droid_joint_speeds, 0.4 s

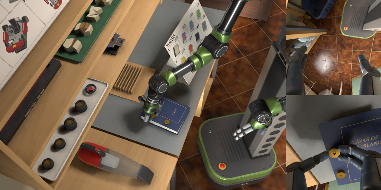R joints -23 16 75 14 -55 157, 572 8 53, -3 -2 -100, -75 -66 3, 19, tips 0 -18 128, 12 19 131, -12 17 131. L joints 1 -51 132 0 -105 1, 137 222 73, 28 1 -96, -96 -3 -28, 126, tips 0 75 145, 12 -74 147, -12 -74 147. Torso joints 771. Base. Camera 670 798 1485, -4 -55 -84, -98 19 -8

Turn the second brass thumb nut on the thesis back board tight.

[0.15, 0.30, -0.45, 0.80, -0.98, -2.12, 0.73, 0.000, -0.016, 0.003, 0.000, 0.021, 0.001, 0.000, 0.022, 0.001, 0.00, 0.00, 0.00, 0.00, 0.00, 0.00, 0.00, 0.000, 0.000, 0.000, 0.000, 0.000, 0.000, 0.000, 0.000, 0.000, 0.000, 0.000, 0.000, 0.000]
